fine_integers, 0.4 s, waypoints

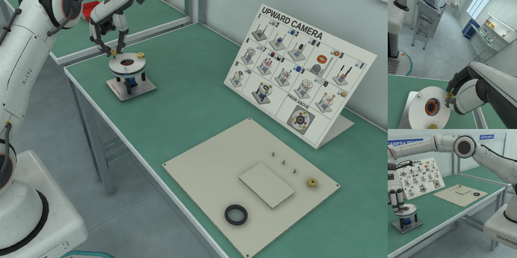R 571 401 136, 0 0 -100, -83 56 0, 16, tips 22 46 177, 34 83 178, 8 85 178, -15 60 81, -31 58 74. Camera 101 -565 720, 48 56 -68, 76 -65 0
57067,40082,13581,-14649,27764,-52,1631,2151,4623,17708,3429,8313,17818,843,8455,17800,-1456,5979,8126,-3108,5824,7427

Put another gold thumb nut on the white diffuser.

57072,39880,13561,-14619,27776,-5,236,2262,5337,17510,3348,7962,17702,831,8134,17681,-1434,5949,8126,-3033,5832,7477
